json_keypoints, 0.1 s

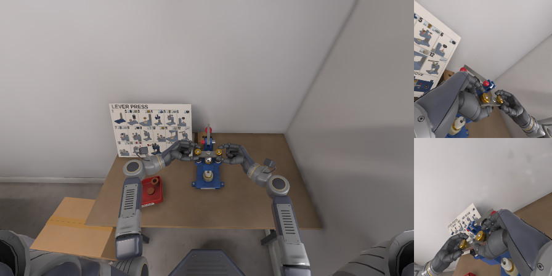R 485 -53 236, 19 97 -12, 98 -20 0, 22, tips 15 21 124, 15 73 125, 7 43 74, -10 40 66, -21 39 60. L 487 43 236, -9 -99 -12, -100 9 0, 23, tips 15 -21 124, 15 -73 126, 6 -44 74, -10 -40 66, -21 -39 59. Base. Head 0 49. Camera 111 0 752, 66 0 -75, 0 -100 0
{"right": {"points": [461.5, -170.3, 250.4, 464.0, -49.3, 235.9, 505.6, -57.6, 236.0], "thumb": [15.3, 20.9, 124.3], "index": [15.0, 73.0, 125.3], "middle": [6.7, 43.5, 73.7], "ring": [-10.0, 40.1, 66.0], "little": [-21.3, 39.1, 59.8]}, "left": {"points": [498.4, 161.1, 251.1, 466.1, 44.5, 236.1, 508.5, 40.5, 236.3], "thumb": [14.6, -20.9, 124.0], "index": [14.9, -73.0, 125.6], "middle": [6.1, -43.8, 74.3], "ring": [-9.8, -40.4, 66.1], "little": [-20.9, -39.4, 59.5]}, "base": [0.0, 0.0, 0.000], "head": [0.001, 0.849]}

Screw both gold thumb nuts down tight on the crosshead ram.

{"right": {"points": [481.5, -172.2, 250.9, 465.2, -52.3, 236.4, 507.3, -54.0, 236.4], "thumb": [15.2, 21.1, 124.2], "index": [14.9, 72.8, 125.2], "middle": [6.7, 43.6, 73.9], "ring": [-10.1, 40.2, 66.3], "little": [-21.0, 38.9, 59.8]}, "left": {"points": [479.2, 161.2, 251.8, 465.5, 41.0, 236.8, 507.9, 43.7, 236.9], "thumb": [14.5, -21.0, 124.0], "index": [14.8, -72.9, 124.9], "middle": [6.0, -44.0, 74.6], "ring": [-9.8, -40.4, 66.2], "little": [-21.4, -39.4, 58.9]}, "base": [0.2, -0.1, 0.000]}
